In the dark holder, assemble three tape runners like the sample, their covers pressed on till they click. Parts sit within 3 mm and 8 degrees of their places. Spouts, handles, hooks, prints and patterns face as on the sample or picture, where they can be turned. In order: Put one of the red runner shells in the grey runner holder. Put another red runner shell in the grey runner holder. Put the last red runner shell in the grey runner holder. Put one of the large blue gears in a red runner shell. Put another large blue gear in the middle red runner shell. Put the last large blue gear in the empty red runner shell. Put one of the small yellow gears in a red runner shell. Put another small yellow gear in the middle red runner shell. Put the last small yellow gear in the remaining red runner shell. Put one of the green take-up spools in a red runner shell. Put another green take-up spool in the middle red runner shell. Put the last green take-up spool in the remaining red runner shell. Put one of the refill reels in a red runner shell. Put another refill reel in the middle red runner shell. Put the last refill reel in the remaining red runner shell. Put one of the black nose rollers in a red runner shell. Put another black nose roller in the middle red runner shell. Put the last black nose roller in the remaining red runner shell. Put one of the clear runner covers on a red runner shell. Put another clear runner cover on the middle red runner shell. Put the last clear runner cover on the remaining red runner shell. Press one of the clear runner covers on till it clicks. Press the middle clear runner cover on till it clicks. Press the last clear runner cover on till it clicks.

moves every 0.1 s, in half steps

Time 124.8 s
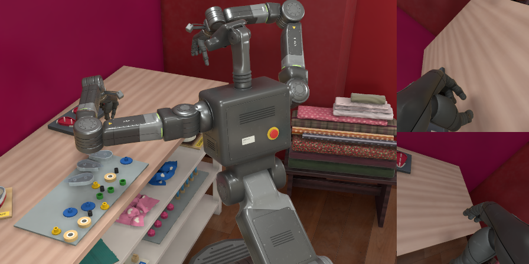C531 R499713759500600500455500589096t515488623i521606624m504606625r487607622l472604602e588668757 L408762719492600503469500405012t515472625i515434625m506457575r490459566l478461560e409723622

L545498396497506495500
L545498396497506495500
L544498394497506495500e553508405
L545498393498504496500e564514404
L547500394500504494500
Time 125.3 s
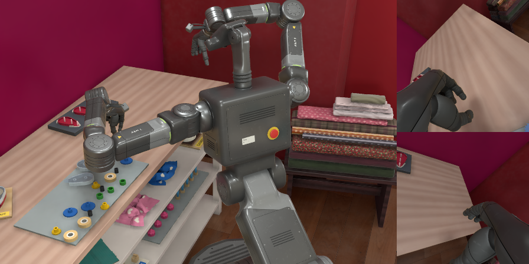C531 R499713759500600500455500589096t515488623i521606624m504606625r487607622l472604602e588667757 L419763693495600502465500406012t515472625i515434625m506457575r490459566l478461560e422725598

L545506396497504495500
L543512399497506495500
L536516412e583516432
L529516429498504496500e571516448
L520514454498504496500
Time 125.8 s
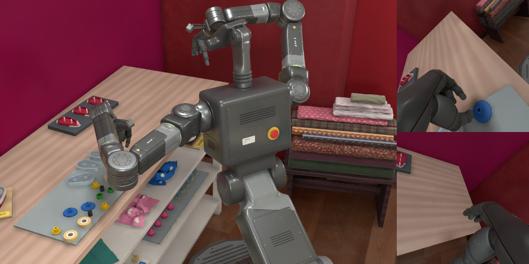C531 R499713759500600500455500589096t515488623i521606624m504606625r487607622l472604602e588667757 L428766670499600501462501408012t515472625i515434625m506457575r490459566l478461560e442728578

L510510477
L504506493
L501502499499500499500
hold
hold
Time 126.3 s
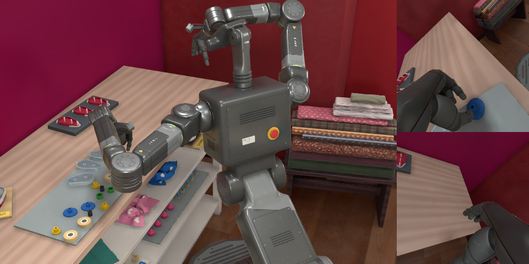C531 R499713759500600500455500589096t515488623i521606624m504606625r487607622l472604602e588667757 L429768668500600500461500408012t515472625i515434625m506457575r490459566l478461560e445729576

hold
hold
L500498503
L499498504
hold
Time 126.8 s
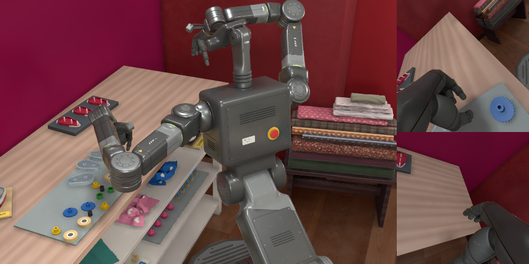C531 R499713759500600500455500589096t515488623i521606624m504606625r487607622l472604602e588667757 L429768668500600500461500408012t515472625i515434625m506457575r490459566l478461560e445728577

L500498503
hold
hold
L505498497500504500500
L511498491500510500500
L523498477500522500500
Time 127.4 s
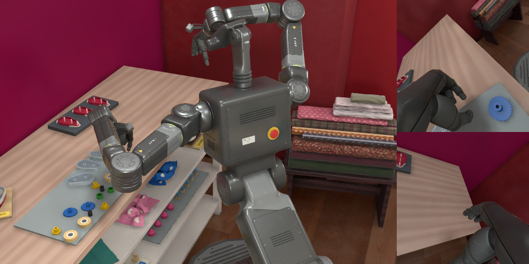C531 R499713759500600500455500589096t515488623i521606624m504606625r487607622l472604602e588667757 L430768667500600500457500410012t515472625i515434625m506457575r490459566l478461560e445729577

L532498464499532501500
L539498457500538500500
L537498458500538500500e522512490
L530498470500528500500
L518498483499516499500
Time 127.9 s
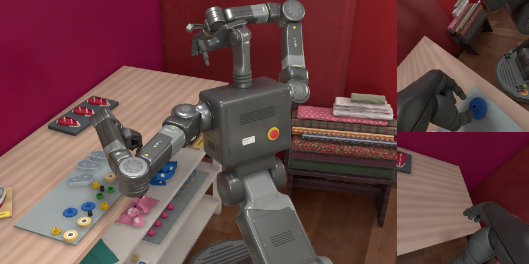C531 R499713759500600500455500589096t515488623i521606624m504606625r487607622l472604602e588668757 L438768658500600501433500425012t515472625i515434625m506457575r490459566l478461560e451731574

L507498495499508499500
hold
hold
hold
L501506501
L501512501
